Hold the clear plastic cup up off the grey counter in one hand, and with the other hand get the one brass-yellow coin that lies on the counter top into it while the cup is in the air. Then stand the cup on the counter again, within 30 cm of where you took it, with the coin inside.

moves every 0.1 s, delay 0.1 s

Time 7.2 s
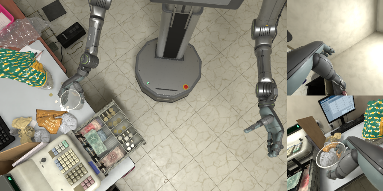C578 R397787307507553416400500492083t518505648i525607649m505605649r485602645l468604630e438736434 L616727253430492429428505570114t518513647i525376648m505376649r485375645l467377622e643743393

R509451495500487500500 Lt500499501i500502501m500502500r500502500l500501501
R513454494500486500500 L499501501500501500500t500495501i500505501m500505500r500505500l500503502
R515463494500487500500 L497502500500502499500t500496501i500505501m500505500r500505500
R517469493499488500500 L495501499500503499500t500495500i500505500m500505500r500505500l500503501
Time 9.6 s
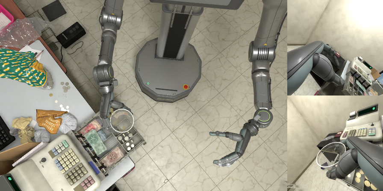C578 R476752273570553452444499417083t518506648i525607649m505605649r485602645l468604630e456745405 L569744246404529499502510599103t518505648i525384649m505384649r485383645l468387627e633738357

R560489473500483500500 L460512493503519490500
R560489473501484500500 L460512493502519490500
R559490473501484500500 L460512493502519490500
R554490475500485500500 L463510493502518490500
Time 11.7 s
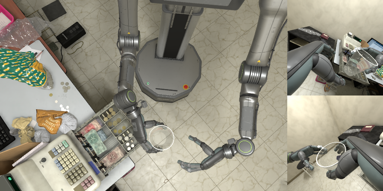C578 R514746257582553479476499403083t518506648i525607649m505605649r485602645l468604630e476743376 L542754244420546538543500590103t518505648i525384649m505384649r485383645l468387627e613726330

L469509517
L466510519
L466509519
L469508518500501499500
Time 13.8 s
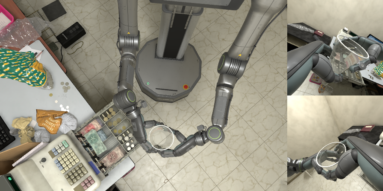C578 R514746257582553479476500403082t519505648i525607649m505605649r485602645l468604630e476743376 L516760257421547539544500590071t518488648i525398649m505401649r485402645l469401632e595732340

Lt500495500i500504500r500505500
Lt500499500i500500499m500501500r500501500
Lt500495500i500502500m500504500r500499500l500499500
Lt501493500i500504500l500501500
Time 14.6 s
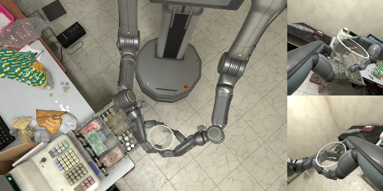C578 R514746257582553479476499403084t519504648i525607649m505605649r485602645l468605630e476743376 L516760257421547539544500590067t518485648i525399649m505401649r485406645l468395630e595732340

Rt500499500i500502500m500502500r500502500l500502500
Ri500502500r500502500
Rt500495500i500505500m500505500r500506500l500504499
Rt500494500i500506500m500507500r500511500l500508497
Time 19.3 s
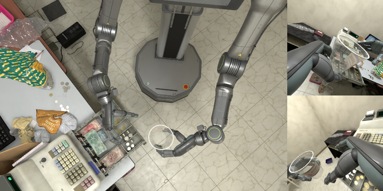C578 R478743266574557465457500410108t518487647i523624648m505602647r485610646l467617625e447741390 L516760257421547539544500590067t518486648i525399649m505401649r485406645l468394630e595731340

Rm502450447r503438443l509428469
Ri497500500m502480462r502468445l505452446
Rr501494471l503483455 Lt502492499
Rm500499493l500500478
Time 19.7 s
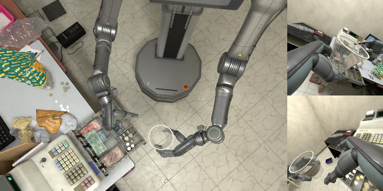C578 R478743266574557465457500410083t518487647i518624648m507552593r488547585l474546579e447741390 L516760257421547539544500590067t518486648i525399649m505401649r485406645l468394630e595731340

Rm500500495r501500497
Rr500500497l500501497
Rr500500497l500500498
Rr500500497
hold
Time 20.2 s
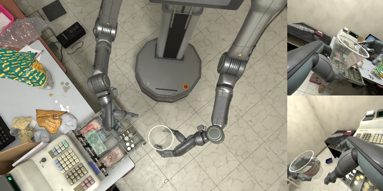C578 R478743266574557465457500410082t518488647i518624648m507552588r488547580l474546571e447741390 L516760257421547539544500590067t519486648i525399649m505401649r485406645l468394630e595731340

hold
Lt499492500
hold
hold
hold
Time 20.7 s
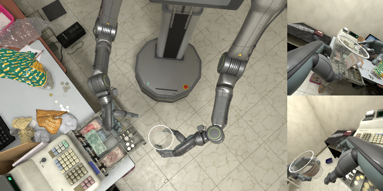C578 R478743266574557465457500410082t518488647i518624648m507552588r488547579l474546571e447741390 L516760257421547539544500590067t518486648i525399649m505401649r485406645l468394630e595731340

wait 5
R497501505t500508501i500493501
R491504510t500511501i500489501
R482509518500501501500t500513501i500488501
R473514525501501502500t500511500i500490500 L501498502
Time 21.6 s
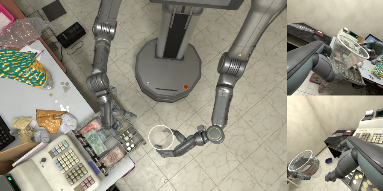C578 R474744269574558465457500410066t518499648i518612649m507552588r488547579l474546571e444741394 L516760257421547539544500590067t518486648i525399649m505401649r485406645l468394630e595732340

R464519533501501503500t500511500i500490500
R458522538501500503500t500509499i500489497
R455524540501500503500t500510493i500489491
R454524540502501503500t500511485i500490486
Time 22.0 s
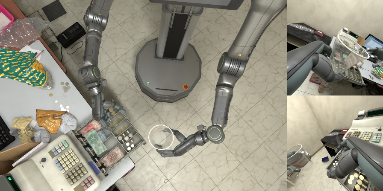C578 R460752281571561465456500410044t518512646i518597645m507552588r488547579l474546571e432737408 L516760257421547539544500590067t518486648i525399649m505401649r485406645l468394630e595732341

R453523538502501504500t501509484i501491484
R452522536503501505500t501506488i502492490
R449521532503501507500t501506494i502491496
R447520528504501508500t501506497i501497499
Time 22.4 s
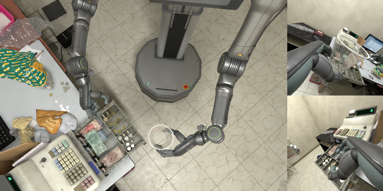C578 R441761294567566466455500411027t519523629i520585630m507552588r488547579l474546571e419728421 L516760257421547539544500590067t518486648i525399649m505401649r485406645l468394630e595732340

R445519525505501509500t500506499i500496500
R444518522505501510500t500503501i500499500
R443517521506501511500t500499499i501494499m500500499r500501498l501501499
R442516521506501511500t500499500i500498500m500501500r500501500l501500500
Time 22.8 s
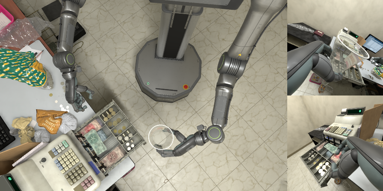C578 R420769302558575470454500411021t520528629i520581630m507552588r488548579l474546571e408719426 L516760257421547539544500590067t518486648i525399649m505401649r485406645l468394630e595732340

R442517522506501511500t501503499i500499500m500500501
R442517522505501511500m500500501
R443517521505501511500t500501499i500498499m500500499r500500499
R443517521506502511500t500502499i501496498m500500497r500500497l500501498
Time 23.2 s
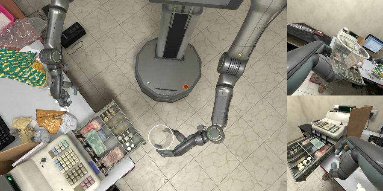C578 R398776310548584475453500412018t520530628i520580630m507552588r488548579l475546571e401711428 L516760257421547539544500590067t518486648i525399649m505401649r485406645l468394630e595732340

R443517520506502510500t500500501i499500500m501500500r500500499l500501500
R443518520506502511500t500502500i500499500m500500501l500500499
R446520519506502511500t500501500i499502501r500500502l500499501
R450523518507503512500r500500501
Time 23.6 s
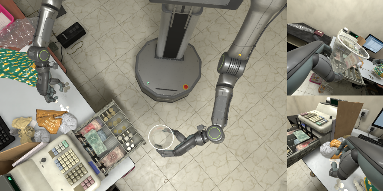C578 R376783316536591480451500413015t520532628i521578629m508552588r488548578l475547570e397707426 L516760257421547539544500590067t518486648i525399649m505401649r485406645l468394630e595732340

R458529515508505513500l500500501
R466535511509507514500i500501500
R475541507509509514500
R482545503510510515500
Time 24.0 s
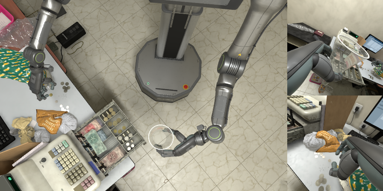C578 R361796321520597488445501417016t520532628i520580630m507552588r488548579l474546571e399711420 L516760257421547539544500590067t518486648i525399649m505401649r485406645l468394630e595732340

R486543501510510514500
R489538500509509513500
R492528500506507511500
R496520500504505508500
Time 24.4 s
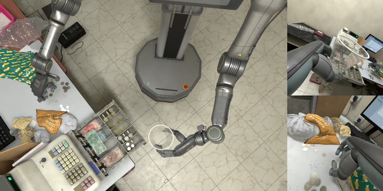C578 R355811322505600497436501423016t520532628i520580629m507552588r488548579l474546571e406719411 L516760257421547539544500590067t518486648i525399649m505401649r485406645l468394630e595732340

R499510500
hold
hold
hold
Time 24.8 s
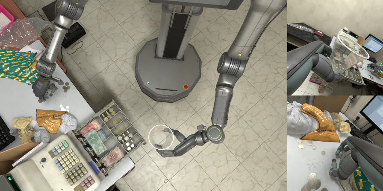C578 R354814322501600499434500425016t520532628i520580629m507552588r488548579l474546571e408721409 L516760257421547539544500590067t518486648i525399649m505401649r485406645l468394630e595732341

hold
hold
R502498500
hold
hold
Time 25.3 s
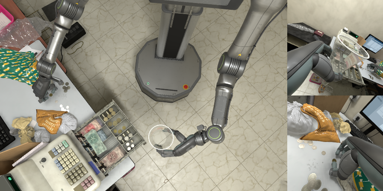C578 R354814321501600499434500425016t520532628i520580629m507552588r488548579l474546571e408721409 L516760257421547539544500590067t518486648i525399649m505401649r485406645l468394630e595732340

hold
hold
hold
hold
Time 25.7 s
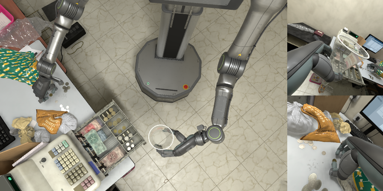C578 R355814321501600499434500425016t520532628i520580629m507552588r488548579l474546571e408721409 L516760257421547539544500590067t518486648i525399649m505401649r485406645l468394630e595732340

R500499502
R499500503501501500500
R499501503
R499502503
R499503504500500501500
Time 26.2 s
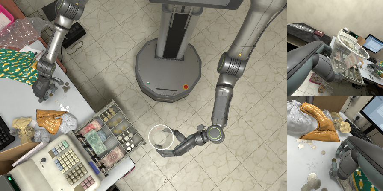C578 R354814322501600500434501425016t520532628i520580629m507552588r488548579l474546571e408721408 L516760257421547539544500590067t518486648i525399649m505401649r485406645l468394630e595732340

R499503504
R499503503
R500504502
R501505501
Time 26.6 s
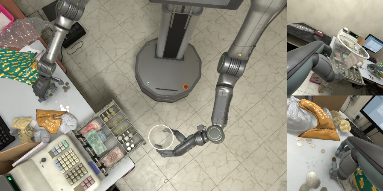C578 R353816323500600500434500425016t520532628i520580629m507552588r488548579l474546571e409722408 L516760257421547539544500590067t518486648i525399649m505401649r485406645l468394630e595732340

R501505501
R501504501
R501504501
R501498501
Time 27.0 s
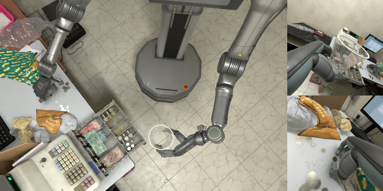C578 R353818323500600499434500425016t520532627i521579628m507552588r488548579l474546571e409722406 L516760257421547539544500590067t518486648i525399649m505401649r485406645l468394630e595732340

hold
Ri499501502
hold
hold
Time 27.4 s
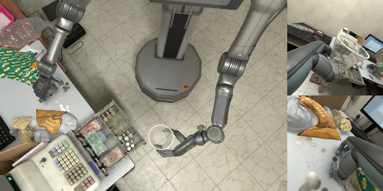C578 R353817323500600499434500425016t520532627i520579629m507552588r488548579l474546571e409722406 L516760257421547539544500590067t518486648i525399649m505401649r485406645l468394630e595732340

hold
R501500502
Rt500501501i500498501
Rt500504500i500495500
R502501502i501495500
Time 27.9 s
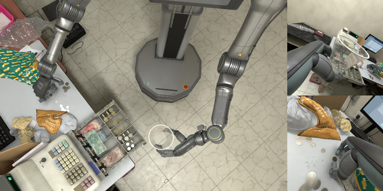C578 R353817323500600499434500425014t520533628i521578630m507552588r488548579l474546571e409722407 L516760257421547539544500590067t518486648i525399649m505401649r485406645l468394630e595732340

Rt500504500i500495500
R502500501i500495500
Ri500496501
Rt500502500i500496501
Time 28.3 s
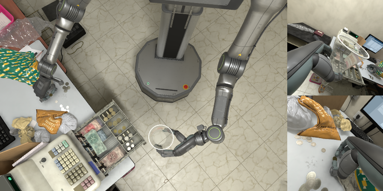C578 R353818323500600499434500425006t520537628i521571629m507552588r488548579l474546571e409722406 L516760257421547539544500590067t518486648i525399649m505401649r485406645l468394630e595732340

Rt500503500i500496501
Rt500499500i500500501
Rt500501499i500498499m500500499r500500499l501500499
Rt501502498m500500496r500500496l501500497
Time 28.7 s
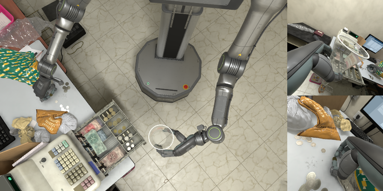C578 R353817323500600499434500425006t520537628i522570629m507552588r488548579l475546571e409722406 L516760257421547539544500590067t518486648i525399649m505401649r485406645l468394630e595732340

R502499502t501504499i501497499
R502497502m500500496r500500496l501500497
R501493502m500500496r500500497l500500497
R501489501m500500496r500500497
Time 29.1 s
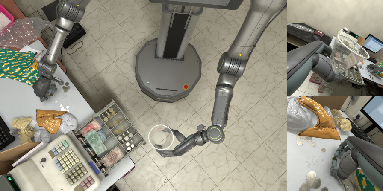C578 R353817323500600500434500425005t521538628i522570630m508552582r489548574l475547567e409722407 L516760257421547539544500590067t518486648i525399649m505401649r485406645l468394630e595732340

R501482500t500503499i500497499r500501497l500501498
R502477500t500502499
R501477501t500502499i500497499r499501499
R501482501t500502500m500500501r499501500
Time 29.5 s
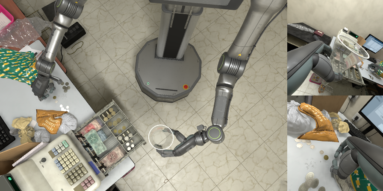C578 R353810323500600500434500425001t521540627i522567629m508552580r488549571l475548565e407720412 L516760257421547539544500590067t518486648i525399649m505401649r485406645l468394630e595732340

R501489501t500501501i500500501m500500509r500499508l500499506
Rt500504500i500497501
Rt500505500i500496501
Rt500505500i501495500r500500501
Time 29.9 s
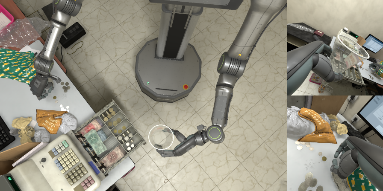C578 R353808323500600500434500425000t521544628i522565630m508551588r488548579l474547571e406719413 L516760257421547539544500590067t518486648i525399649m505401649r485406645l468394630e595732340

Rt500501500i500502500
R502499500t500495500i499508499
R504501499499502500500t499492500i498511500
R507504497498504499500t499489501i498511500
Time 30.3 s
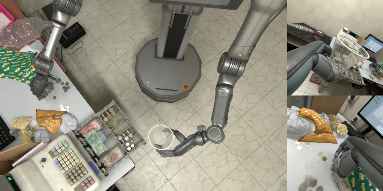C578 R353808323500600499433500425002t521541628i522570629m508552589r488548579l474547571e406719413 L516760257421547539544500590067t518486648i525399649m505401649r485406645l468394630e595732340

R511506495497505497500t500490501i499509500
R513508494497506497500t500494500
R513509494497507497500
R512508495497506497500
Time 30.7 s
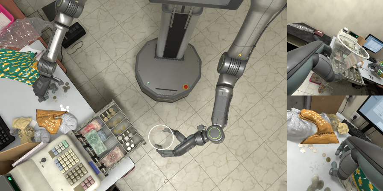C578 R358812320504600496428500431015t520532628i521579629m508552589r488548579l475547571e409722411 L516760257421547539544500590067t518486648i525399649m505401649r485406645l468394630e595732340

R509505496498504498500
R506502498499502499500
hold
hold
